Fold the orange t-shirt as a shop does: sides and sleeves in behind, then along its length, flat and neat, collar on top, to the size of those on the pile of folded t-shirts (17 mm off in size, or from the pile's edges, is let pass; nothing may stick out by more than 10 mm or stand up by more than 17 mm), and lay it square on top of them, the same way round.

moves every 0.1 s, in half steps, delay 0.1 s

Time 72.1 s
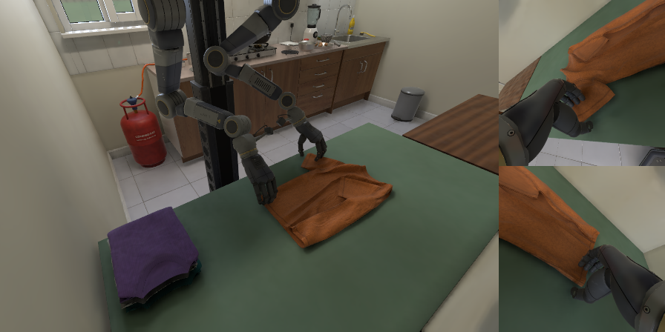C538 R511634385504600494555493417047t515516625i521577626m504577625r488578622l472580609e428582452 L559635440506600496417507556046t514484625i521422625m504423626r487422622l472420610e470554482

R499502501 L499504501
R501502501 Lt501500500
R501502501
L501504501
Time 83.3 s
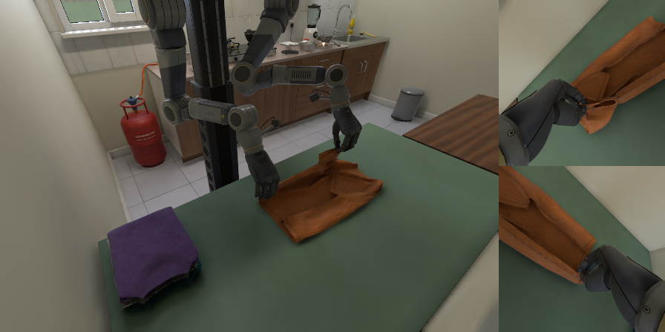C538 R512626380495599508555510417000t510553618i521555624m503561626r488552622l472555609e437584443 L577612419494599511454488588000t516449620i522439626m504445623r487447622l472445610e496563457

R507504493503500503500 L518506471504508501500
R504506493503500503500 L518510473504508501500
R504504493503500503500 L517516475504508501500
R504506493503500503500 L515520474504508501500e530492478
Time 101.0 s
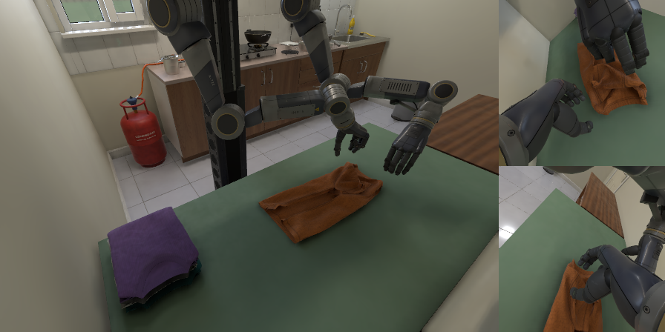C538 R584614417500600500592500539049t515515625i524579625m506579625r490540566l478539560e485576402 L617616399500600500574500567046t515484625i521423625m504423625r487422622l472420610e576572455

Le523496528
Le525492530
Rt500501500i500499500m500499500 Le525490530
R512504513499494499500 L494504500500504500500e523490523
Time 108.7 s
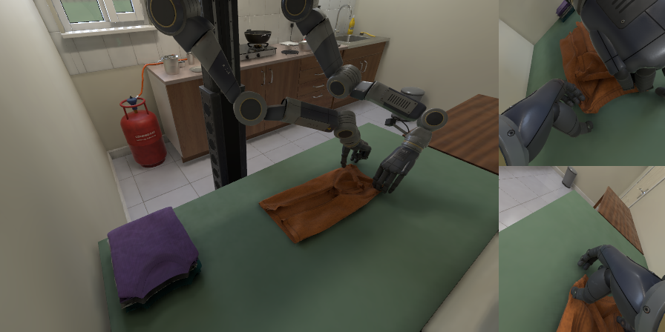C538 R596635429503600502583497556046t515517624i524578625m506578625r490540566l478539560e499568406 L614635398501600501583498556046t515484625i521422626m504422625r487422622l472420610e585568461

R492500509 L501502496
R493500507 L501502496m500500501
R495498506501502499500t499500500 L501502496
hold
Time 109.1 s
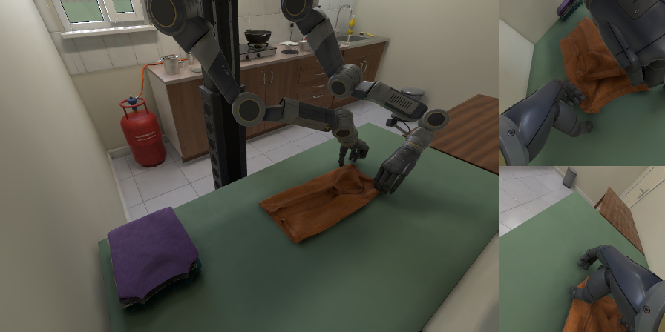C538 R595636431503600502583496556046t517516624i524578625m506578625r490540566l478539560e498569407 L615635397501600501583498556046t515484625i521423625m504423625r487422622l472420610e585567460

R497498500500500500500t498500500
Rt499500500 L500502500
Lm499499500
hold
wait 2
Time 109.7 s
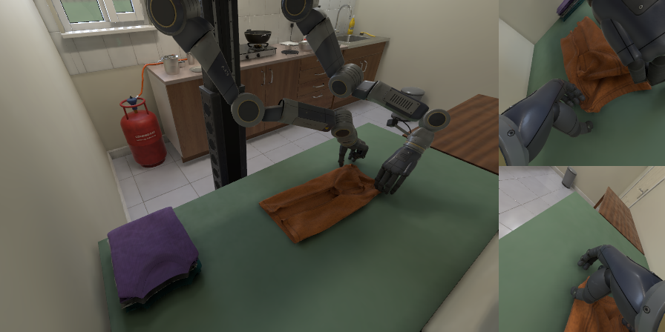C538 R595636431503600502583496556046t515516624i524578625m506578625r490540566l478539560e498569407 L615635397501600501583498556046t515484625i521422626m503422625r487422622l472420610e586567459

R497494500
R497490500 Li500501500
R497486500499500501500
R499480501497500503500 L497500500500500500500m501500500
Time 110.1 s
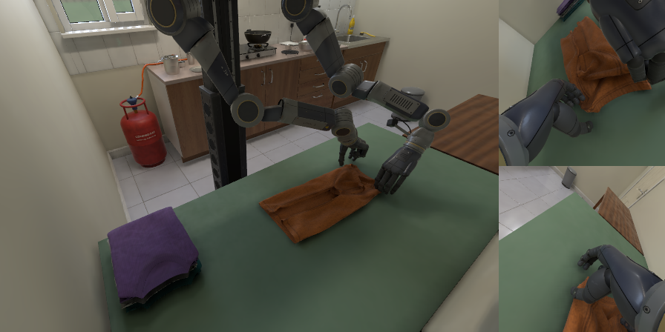C538 R595634431503600502583496555046t515516624i524578625m506578625r490540566l478539560e497570407 L615635397501600501583498556046t515484625i521422626m503422625r487422622l472420610e586567459

R499478501496500504500
R497480500496500504500 L496500502499500501500
R497484500499500504500
R498490496
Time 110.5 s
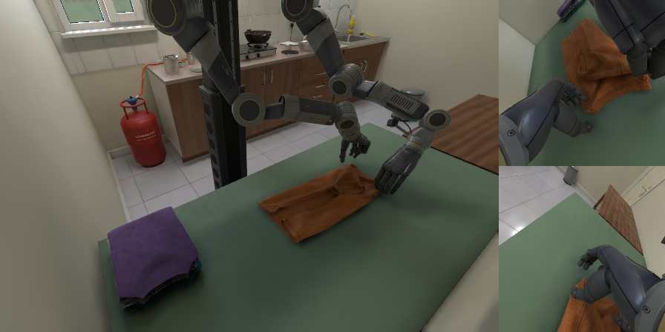C538 R595630431500600500583500556046t515516624i524578625m506578625r490540566l478539560e498569406 L615635397500600500583500556046t515484625i521423626m504423625r487422622l472420610e586567459

R502494486 L495500503
R504496477 L493500505i500500499
R504496480 L493500505
R501498487 L495500503
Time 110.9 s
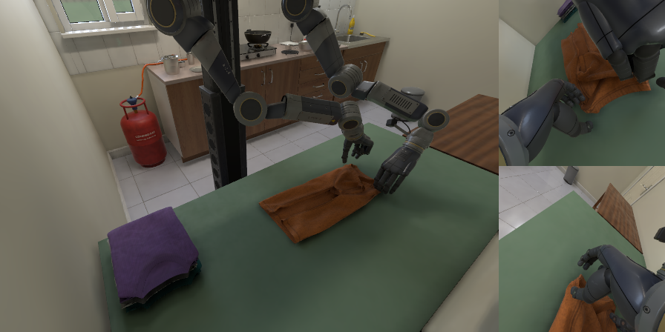C538 R596629428499600500583501556046t515516624i524578625m506578625r490540566l478539560e499568405 L615635398500600500583500556046t515484625i521423625m504423625r487422622l472420610e585567460

R498506496 L495500503
R497514500 Lm500499500
R497518500 Li501500501
R497518500 L497500503
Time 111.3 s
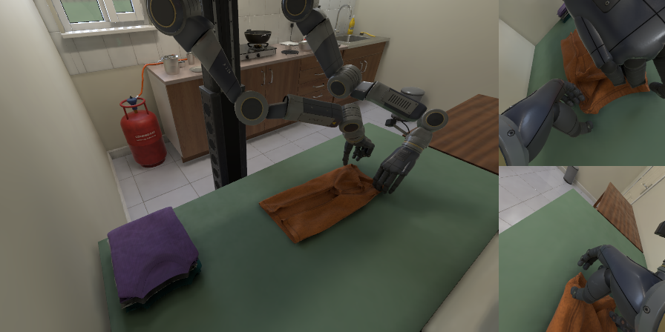C538 R596631427499600500583501556046t515516624i524578625m506578625r490540566l478539560e500567405 L614635398500600500583500556046t515484625i521423625m504423625r487422622l472420610e585568461

R497514500
R497510500 L496500502
hold
Li500499501
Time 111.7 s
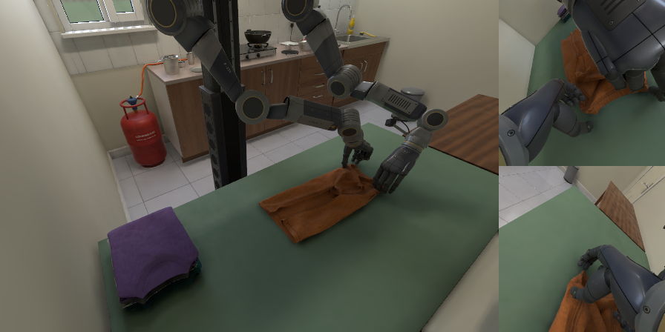C538 R596634427499600500583501556046t515516624i524578625m506578625r490540566l478539560e501567406 L614635398500600500583500556046t515484625i521423625m504422625r487422622l472420610e585568461

hold
Li500499500
L496500502
Lm499500501
hold
R499500501
hold
R497500500 L497502500i500499500m501500500
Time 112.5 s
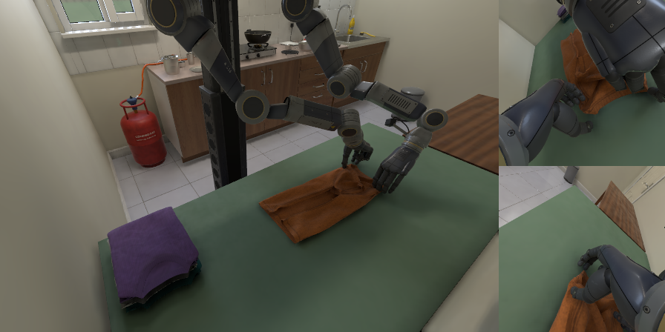C538 R596635427499600500583501556046t515516624i524578625m506578625r490540566l478539560e501567406 L614635398500600500583500556046t515484625i521423625m503423626r487422622l472420610e585568461

R497500500
R497502500
Li500498500m500499500
R497500500
R497502500
hold
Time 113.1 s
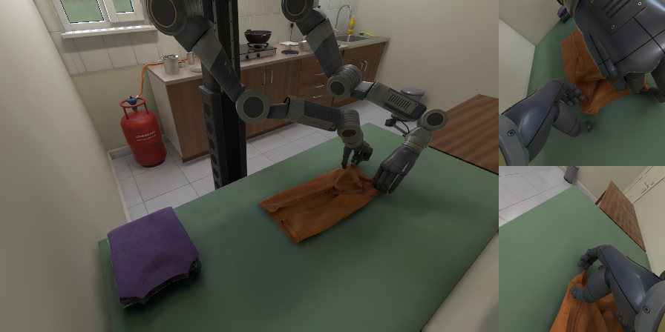C538 R596635427499600500583501556046t515516624i524578625m506578625r490540566l478539560e501566406 L614635398500600500583500556046t515484625i521423625m504423625r487422622l472420610e585568461

hold
hold
R497502500
hold
Lm501499501
hold
hold
L496502502
Lm500499500
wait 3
Rt500501500i500499500m500499500 Lt500499500i500499500m500501500r500502500l500499500
R494502500t500505500i500497500m500498500 Lt501496500i500501500r500506500l500506500
R493504499497500500500t501514498i499493499m500494499r500500497l501500498 Lt501490499i500505500m500502500
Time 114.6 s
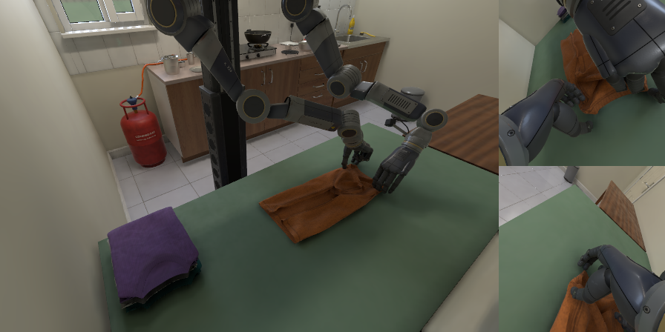C538 R596635427499600500583501556046t515516624i524577625m506577625r490540566l478539560e502566406 L614635398500600500583500556045t515484625i521423625m504423625r487423622l472420610e585568461

Rt502523495i499489498m500490497l501500497 L497502500499502499500t500498500i500501500m500501500
R496502499500500500500t502524494i499490498m500489497r500500497 Lt500493499i500505500m500503500r500503499l500503499
R496502499t501518496i500491499m500491498r500500497l501500497 Lt500499500i500504500m500504500r500501499l500501500
Ri500494499m500493499r500500497 Li500504500m500505500r500502500l500501500
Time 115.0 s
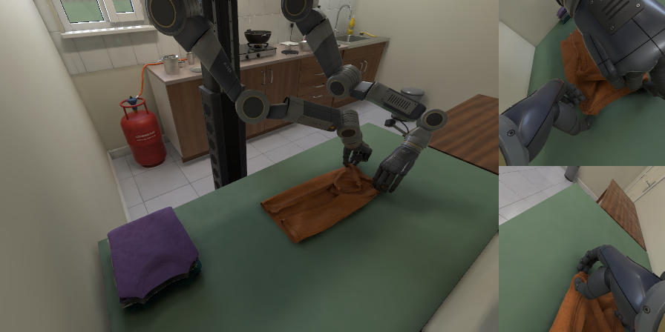C538 R595636426498600499583502556014t517537620i523566623m506566622r490540563l479539557e501567406 L614635398500600499583500555036t515476624i521425625m504425625r487429622l472427609e585568461

R496500499t500507498i500494499m500494499r500500497l500500498 L497502500t500499500i500505500m500505500r500502500l500502500
R494502500t500503500i500497500m500495500r500500497l500500498 Lt500498500i500505500m500505500r500503500l500503500
R494502500l500500498 Lt500497500i500506500m500505500r500504500l500504500
R496502499t500500501i500499501m500498501r500501498l500501498 L499500501t500497500i500506500m500505500
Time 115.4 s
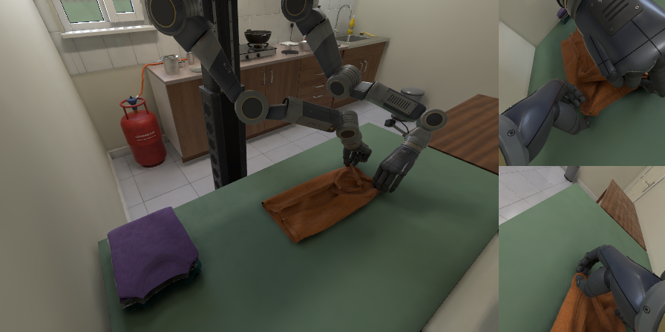C538 R595636426499600499583502556004t516541620i523560623m506561623r491540559l479539554e500567406 L614635398500600499583501555031t515475624i521427626m504431625r487431621l472429609e585568461

R494504498t500504500i500497500m500496500l500501498 Lt500497500i500507499m500505500r500504500l500504500
Rt500502500r499501498 L499502501t500497500i500507499m500504500r500503500
R491506498t501508497i499495499m499493498r499501499l500501499 Lt499497500i500507499m500504500r500504500l501504500
Rt501508497 Lt499497500i500505500m500504500r500504500l501504500
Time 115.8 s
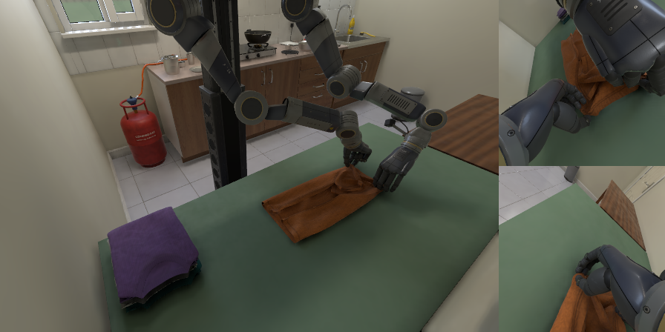C538 R595636426499600499583501556003t516542621i523558624m507560624r490541557l479540552e500567406 L614635398500600499583500555022t516471624i521432625m504436625r487436621l472434609e585568461

R490506496t501511496i499494498m499492497r500502499l500501499 L497502500t500497500i500505500m500505500r500504500l500504500
Rt501511496i499494498m500492497 Lt500497500i500506500r500503500l500503500
R491506498t501511496i499494498 Lt500496501i500507500m500505500r500504500l500504500
Ri499493498 L499502501t500496500i500507499
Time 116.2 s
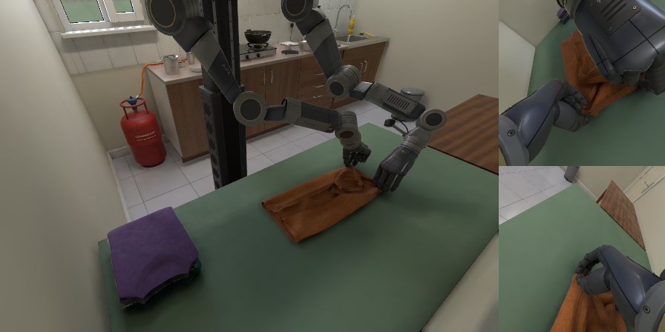C538 R594636425499600499583501556000t516544621i522557624m506559623r490543556l478542551e499568405 L613635398500600499583500555015t515468624i521436626m504440626r487441622l472439609e584568461

R491506498t501511496m499491498 Lt500495500i500502499m500506500r500505500l500506500
R490506496t501511495m499491497 L499502501t500494500m500506500r500505500l500506500
R490508496t502512495i499492498 Lm500506499r500505500l500506500
Rm500490497 Lt500493500m500507499r500505500l500506500
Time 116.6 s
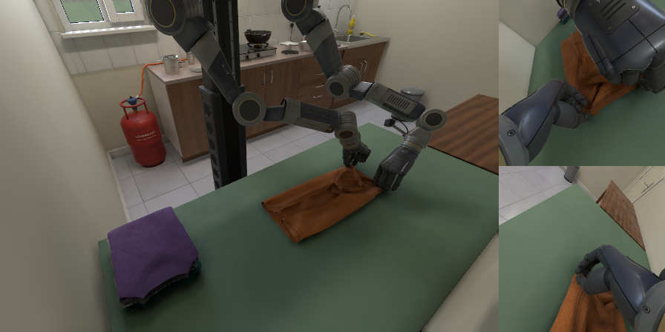C538 R594636425499600499583501556000t516544621i523556624m505558624r490543556l478542551e499568405 L613635398500600499583500555007t515464625i521438626m504445626r487446622l472445610e584568461

Lt500491499m500507499r500505500l500505500
Rt502513494i499493497m500490496 Lt500491499m501502499r500505500
R491508498i499492497 Li500502499m501504498r501500500l501499500
Lt501485494i500507498m501507497r500499500
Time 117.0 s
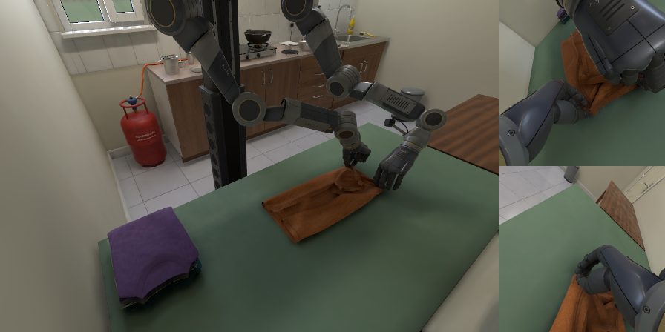C538 R594636425500600499583501556000t516544621i523555624m506558624r490543556l478542551e499568405 L613635398500600499583500555002t515460626i521438626m504447627r487452622l472451610e584568461

Lt502476491i499513497m501511496r500500499l500500499
Rt501514494 Lt502473488i499513496m501512495r500501500l500501500
hold
Lt502475489
Rm499490496
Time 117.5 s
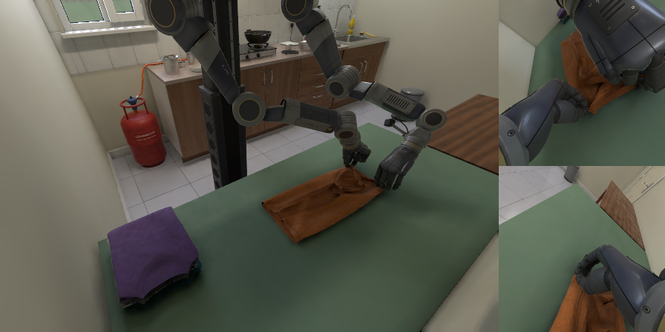C538 R594636425499600499583501556000t516544621i523554624m506558624r490543556l478542551e499568405 L613635398500600499583500555000t516456625i521441625m503448627r488452622l473450610e584568461

hold
R491506498 L499500501
R491502498 L500498500
R491498498501500501500 L499494499503498500500
R491492498501500499500m500489496 L497488497
R493486499501500499500 L497484497501500499500
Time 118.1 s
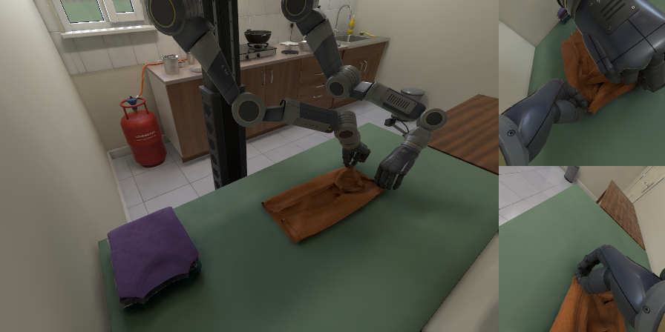C538 R593636425499600499583501556000t516545621i523552623m505558625r490543556l478542551e498569405 L613634397500600500583500556000t516456625i521441625m504449627r488452622l473450610e584568461

R492480501501500499500 L496482499501500499500
R492478501501500499500t502514494 L496480499503500497500
R492480501503500497500i499494498 L496480496
R494480500 L494480495
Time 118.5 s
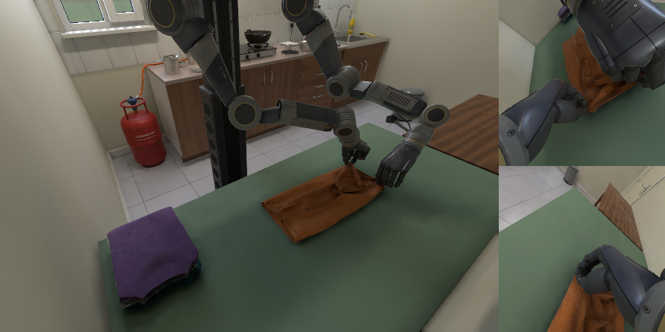C538 R592632425500600500583500556000t515545621i523552624m505557625r490543556l478542551e495570404 L613631397501600502583498556000t516453624i521439626m504455624r488452622l473450610e584569461

R492480501501500499500m500489495 L494480495500500497500
R490480499501500499500 L494482495
R490482499501500499500 L493482496503500497500
R492482501501500499500t502515494 L493484496
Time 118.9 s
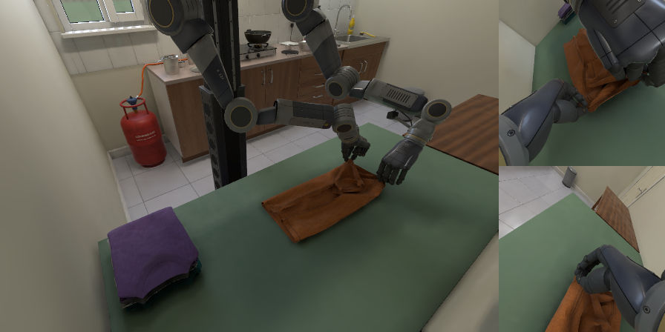C538 R591628425502600502583497556000t515545622i523552624m505557625r490543556l478542551e493572403 L612627396503600502583496556000t516453624i521439626m504455624r488452622l473450610e584569462

R492484501501500499500 L494486498
R493490499501500499500 L496488496
R494494500i498493497 L497492497
hold
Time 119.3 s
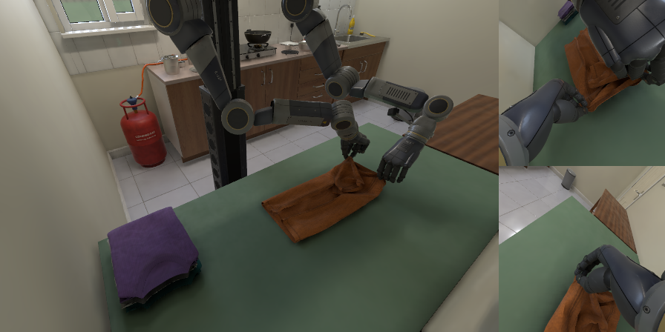C538 R590625424503600503583496556000t515545622i523552624m505557625r490543556l478542551e491573403 L612624395504600503583495556000t516453624i521439626m504455624r488452622l473450610e583569461

Rt502515493
hold
L497498500
L497496500501500499500
R496492499 L496492499
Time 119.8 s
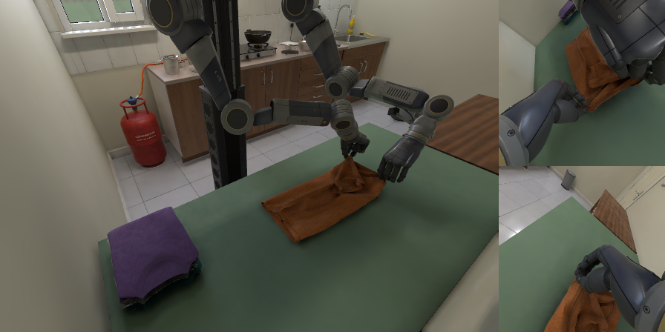C538 R590625425503600503583496556000t515545622i523552624m505557625r490543556l478542551e491573403 L612624395504600503583495556000t516453624i521439626m504455624r488452622l473450610e584569461

R493486499500500497500 L493488499500500497500
R491480498501500496500 L490482496
R487474497 L487476494501500499500
R484468494503500497500 L484470491503500497500
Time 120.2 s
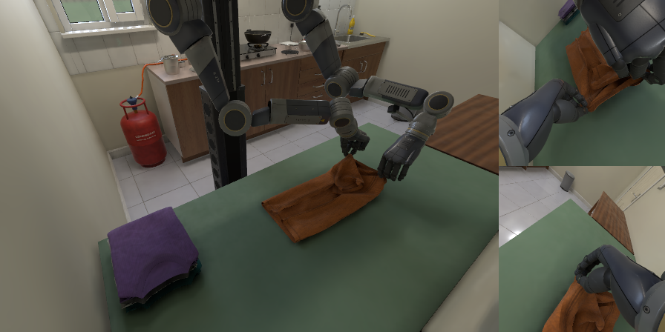C538 R589621424505600503583494556000t515545622i523552624m505557625r490543556l478542551e489574403 L611621394505600504583494556000t516453624i521439626m504455624r488452622l473450610e583570462

R481464491504500496500 L482466490504500496500
R480460490504500496500 L479464487504500496500
R478462489501500496500 L479464487
R478464489501500496500 L477466487501500496500
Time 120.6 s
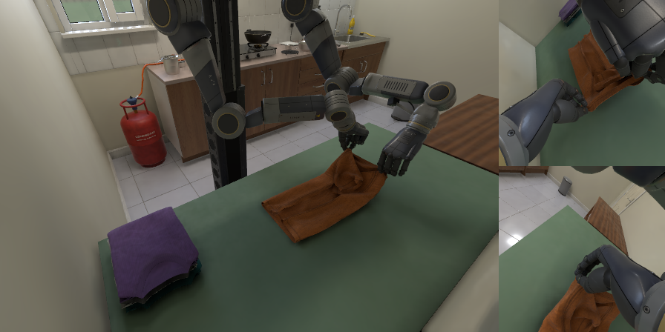C538 R585613422508599506583490555000t515545622i523552624m505557625r490543556l478542551e485576402 L607614391508599506583490555000t516453624i521439626m504455624r488452622l473450610e583570461

R477466490504500496500 L477468487502500494500
R475466489504500496500 L476468484
R475468486503500497500 L475466483503500497500
R474468485503500497500 L473466482503500497500
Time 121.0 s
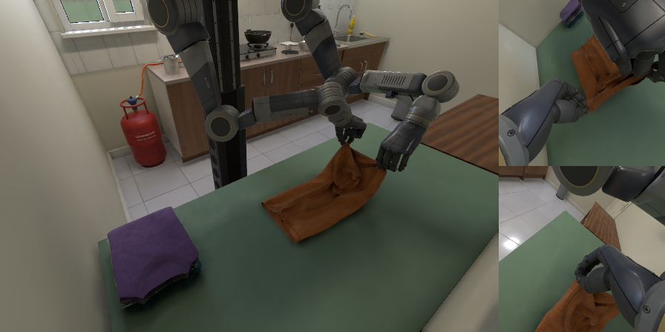C538 R581606419512599508582486555000t515545622i523552624m505557625r490543556l478542551e481578402 L603607388511599508582487555000t516453624i521439626m504455624r488452622l473450610e582569459

R471468485504500496500 L473468482503500497500
R469470483504500496500 L471470482503500497500
R468472482502500494500 L471472482502500494500
R466476481501500496500 L469474481
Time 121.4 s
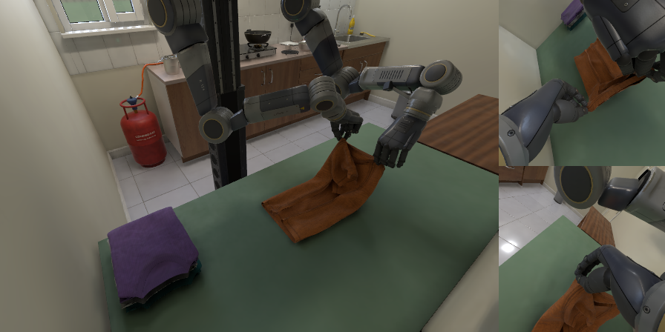C538 R575599416515598510582482554000t515545622i523552624m505557625r490543556l478542551e476579403 L597600384514599510582483555000t516453624i521439626m504455624r488452622l473450610e582568456

R468478479503500497500 L468478479503500497500
R469482481504500496500 L468480479503500497500
R466484481504500496500 L468482479503500497500
R465484480504498496500 L465484480503500497500
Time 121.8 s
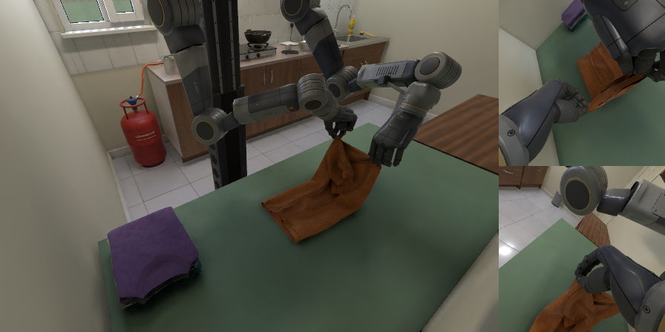C538 R568595411519597512581477554000t515545622i523552624m505557625r490543556l478542551e471581404 L590595380517598512581480555000t516453624i521439626m504455624r488452622l473450610e582567452

R465486480505498494500 L465486480501500496500
R465488480504500496500 L465488480501500496500
R465488480502500494500 L463488478501500496500
R466492481502500494500 L466490481503500497500
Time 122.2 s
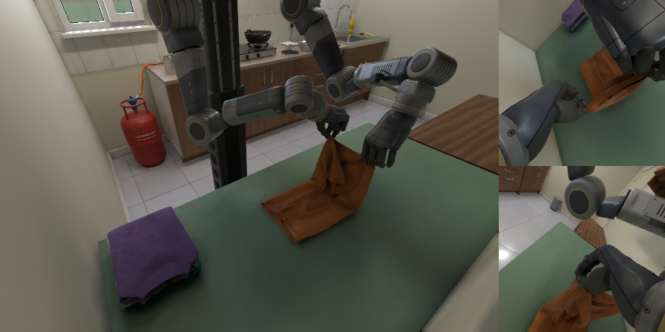C538 R561592406523596515580472553000t515545622i523552624m505557625r490543556l478542551e466582407 L583593375519597513581476554000t516453624i521439626m504455624r488452622l473450610e580566448

R471496485503500497500 L472494483503500497500
R478496489503500497500 L478496489
R485498492 L485498492
R491498498 L493498496
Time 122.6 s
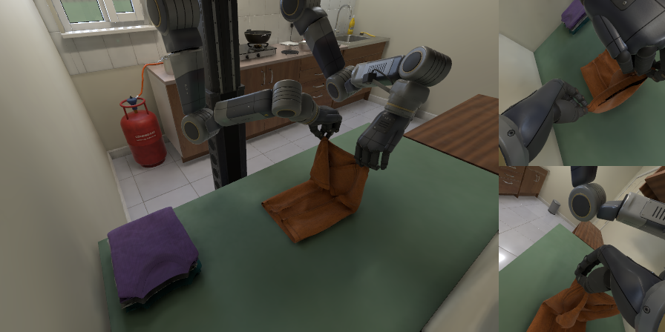C538 R555591403526595517579469553000t515545622i523552624m505557625r490543556l478542551e462583409 L577592371521597515580474554000t516453624i521439626m504455624r488452622l473450610e579565444

hold
hold
hold
hold
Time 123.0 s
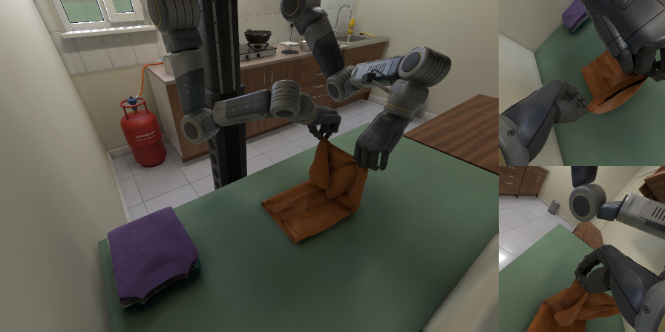C538 R555591403526595517579469553000t515545622i523552624m505557625r490543556l478542551e462583410 L577592371521597515580474554000t516453624i521439626m504455624r488452622l473450610e579564444

R499500501
L499500501501500499500
hold
L499498501
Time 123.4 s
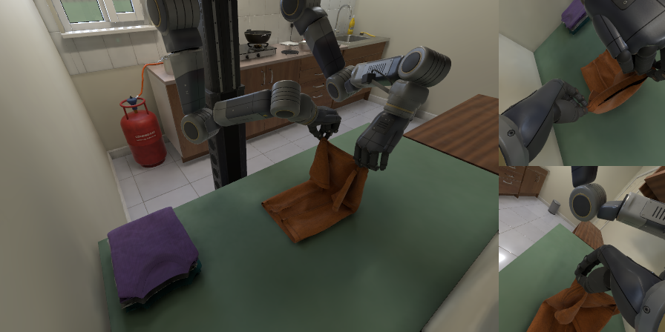C538 R555591403526595517579469553000t515545622i523552624m505557625r490543556l478542551e462583410 L577592371521596515580474554000t516453624i521439626m504455624r488452622l473450610e579564444

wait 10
R494500500501500499500 L494500500
R490500496 L488500495
R483500493503500497500 L481500491500500497500
R475502489504500496500 L477502487
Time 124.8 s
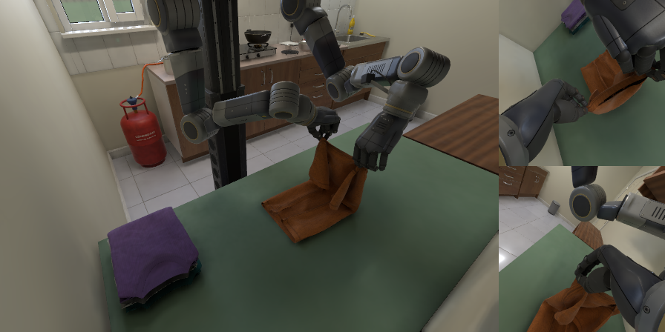C538 R554591402527595517579468553000t515545622i523552624m505557625r490543556l478542551e461584410 L576592371521596515580474554000t516453624i521439626m504455624r488452622l473450610e579564443

R471506485502502494500 L472504483503502497500
R469506483502502494500 L468504482503502497500
R468508482505500494500 L466506481501500496500
R466508484505500494500 L466508481501500496500
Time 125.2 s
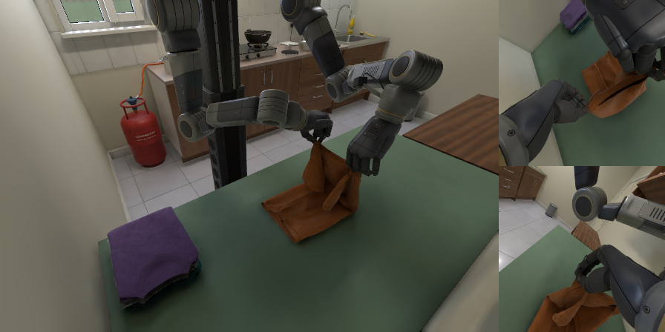C538 R549592399531593519578464551000t515545622i523552624m505557625r490543556l478542551e457584414 L571593367524596517580471553000t516453624i521439626m504455624r488452622l473450610e577563440

R468510482505502494500 L468510482e496490483
R469510483504500493500 L469510483503502497500
R471512485502500494500 L469510483
R469514486504500496500 L469512483501502496500
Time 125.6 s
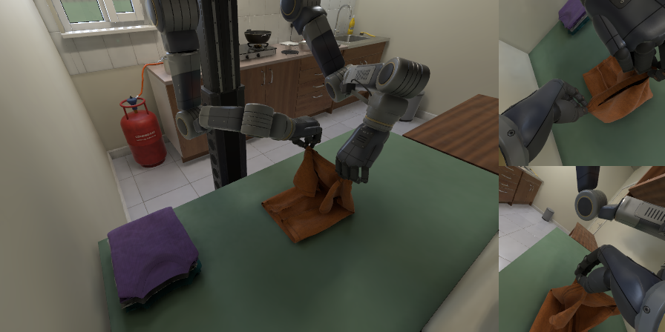C538 R542594395536590523576457549000t515545622i523552624m505557625r490543556l478542551e455584418 L564595363527595518579468552000t516453624i521439626m504455624r488452622l473450610e575562436

R469514483505502494500 L471514485501500496500
R471516485505502494500 L471514485501500496500
R471518485504500493500 L471516485501500496500
R471520488504500493500 L471518485503502497500
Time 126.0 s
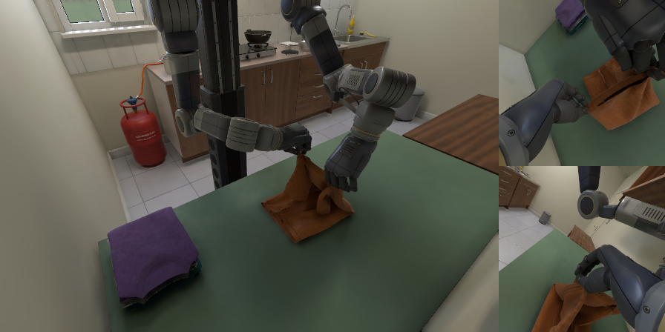C538 R535598391540588525574452547000t515545622i523552624m505557625r490543556l478542551e453584421 L557598359529594519579465551000t516453624i521439626m504455624r488452622l473450610e572560433

R472522486504500493500 L472522486503502497500
R472524486505500494500 L472522486501502496500
R472522486505502494500 L472522486501500496500
R474522487504500493500 L472522486501500496500
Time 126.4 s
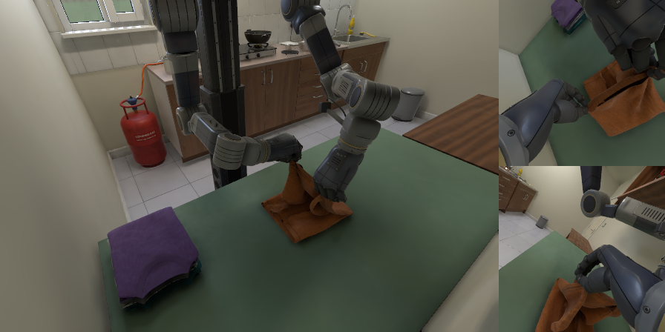C538 R529602388546584528571446545000t515545622i523552624m505557626r490543556l478542551e452584424 L551603355532592521578461549000t516453624i521439626m504455624r488452622l473450610e568559429

R474522487504500493500 L474522487501500496500
R474524487504500493500 L474522487501500496500
R474524487505500494500 L474522487501502496500
R475524486505500494500 L474522487502502494500
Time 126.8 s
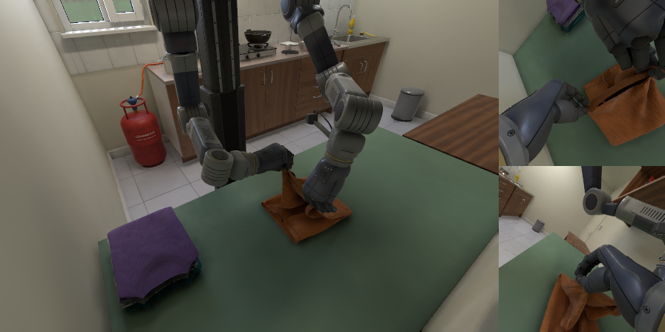C538 R524608385551580531568441543000t515545622i523552624m505557626r490543556l478542551e453584424 L545608352535591523577458548000t516453624i521439626m504455624r488452622l473450610e564557425

R475524486504500493500 L474522487504500496500
R475524489504500493500 L475522486503500497500
R475524489504500493500 L477524487501500496500
R477526490502500494500 L477524490502500494500
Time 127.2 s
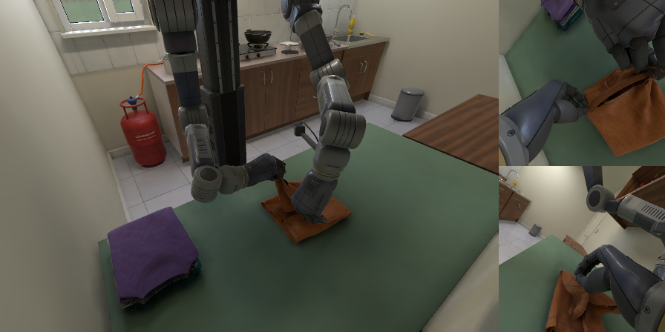C538 R518613381555576534565435540000t515545622i523552624m505557626r490543556l478542551e454584422 L540614349539589525576454547000t516453624i521439626m504455624r488452622l473450610e558554420

R481524491504500496500 L478522491501500496500
R484520491504500496500 L481518491500500497500
R488514495 L488512495500500497500
R493508499501500499500 L493506499
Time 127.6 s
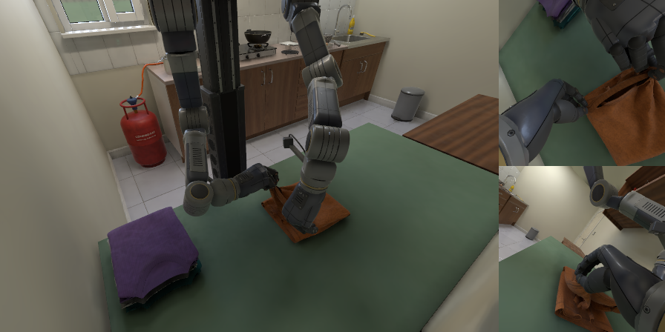C538 R514618379559572536562431538000t515545622i523552624m505557626r490543556l478542551e455584419 L535619346542587526574451546000t516453624i521439626m504455624r488452622l473450610e551550416

L497502500500500500500
hold
R500498503
hold
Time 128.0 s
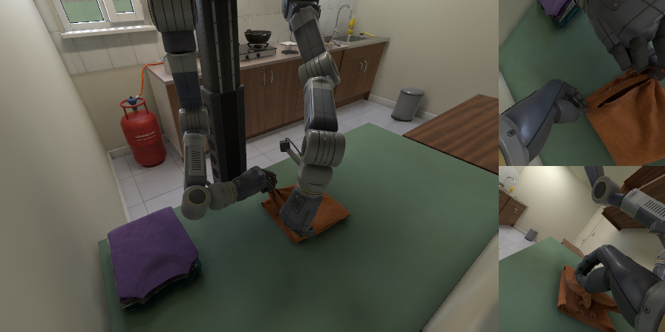C538 R513619378559572537561430538000t515545622i523552624m505557626r490543556l478542551e455584418 L534620345542586527573450546000t516453624i521439626m504455624r488452622l473450610e548548415

hold
hold
L502500504
hold
L502498504
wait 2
